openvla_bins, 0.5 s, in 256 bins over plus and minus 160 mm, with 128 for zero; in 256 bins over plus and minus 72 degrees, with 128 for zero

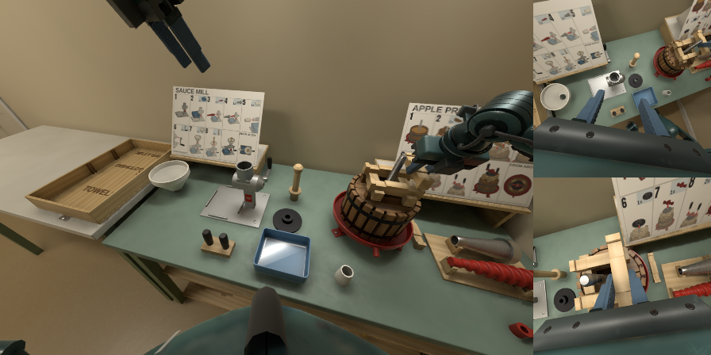R 402 -19 472, 14 37 92, 96 16 -21, 23. L -137 -214 326, 35 44 82, 70 46 -55, 60. Base. Head 0 40. Camera 564, 0 -77 -64

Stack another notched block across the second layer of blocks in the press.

126 131 133 127 128 127 1 128 128 128 128 128 128 140 128 128 128 128 128
